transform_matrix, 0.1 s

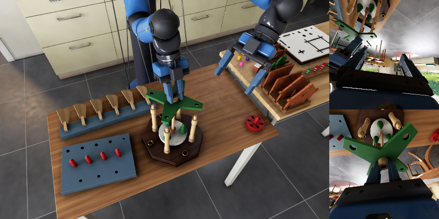R 462 -410 992, 31 -13 -94, 36 93 -1, 24. L 591 -310 1076, -6 -69 -72, 100 -9 0, 94. Base. Camera 742 -764 1512, -41 45 -79, 74 67 -1
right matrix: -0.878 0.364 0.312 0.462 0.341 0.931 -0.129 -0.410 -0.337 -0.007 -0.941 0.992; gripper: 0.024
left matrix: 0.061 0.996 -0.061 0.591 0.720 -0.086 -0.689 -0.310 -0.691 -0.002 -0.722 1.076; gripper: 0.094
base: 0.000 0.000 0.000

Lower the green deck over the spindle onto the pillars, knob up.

right matrix: -0.878 0.365 0.311 0.463 0.341 0.931 -0.129 -0.410 -0.336 -0.007 -0.942 0.982; gripper: 0.001
left matrix: 0.061 0.996 -0.062 0.592 0.720 -0.086 -0.689 -0.310 -0.691 -0.003 -0.723 1.075
